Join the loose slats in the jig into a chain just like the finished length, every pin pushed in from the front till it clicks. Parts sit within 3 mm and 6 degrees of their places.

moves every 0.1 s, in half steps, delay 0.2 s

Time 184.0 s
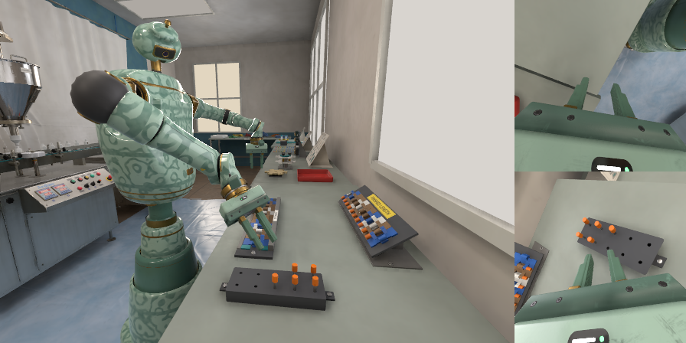C512 R505567371550572452418521447027e430486363 L499560567500600500400500492041e452492620

R504522471493494505500
hold
R500504500
hold
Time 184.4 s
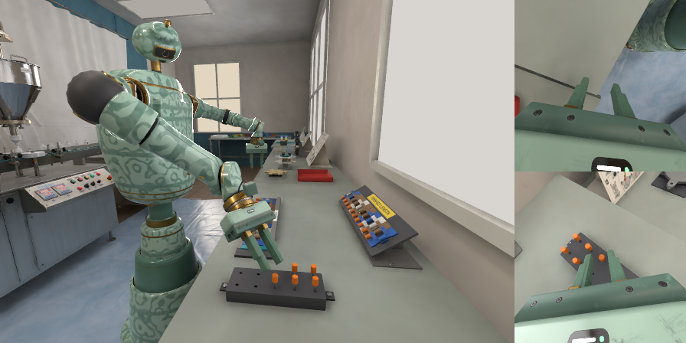C512 R507570357547571448426500433027e429487363 L499560567500600500400500492041e452492620

hold
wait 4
R498516502
R500528500
R500532500500498500500
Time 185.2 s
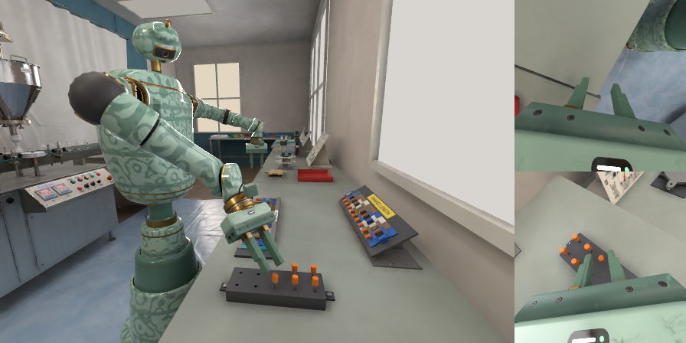C512 R507570357547571448426500433027e429487363 L499560567500600500400500492041e452492620

R500524500
R498518500
R498510500500500500473
hold
